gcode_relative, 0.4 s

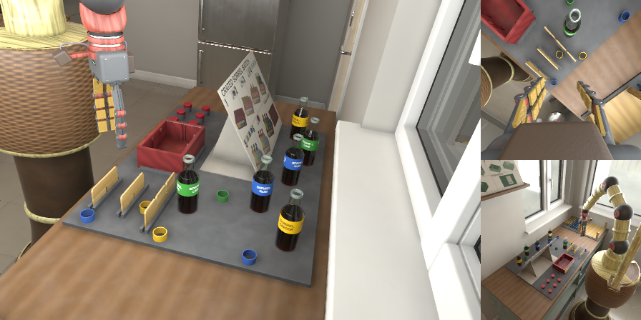R 421 -372 257, 0 0 -100, 67 -74 0, 72. Base. Camera 747 -1034 649, -7 84 -53, 99 14 9

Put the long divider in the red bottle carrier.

G91 G1 X28.5 Y12.6 Z-42.1 A-0.5 B0.2 C17.0 S26.4
